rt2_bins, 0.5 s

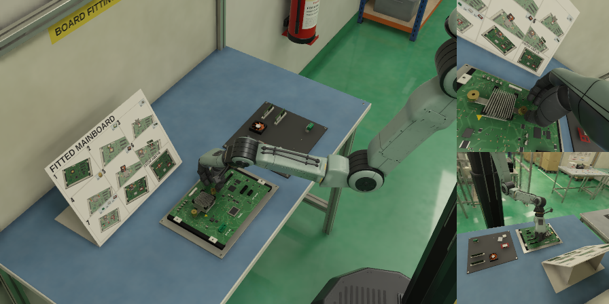R 682 -43 50, -1 0 -100, 77 -63 -1, 23, tips 19 34 149, 30 76 150, 8 77 150, -13 48 79. Camera 454 1084 1387, 11 -69 -72, -99 -16 1

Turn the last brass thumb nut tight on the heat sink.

0 116 152 128 128 128 128 202 131 128 127 128 128 128 128 128 128 128 128 128
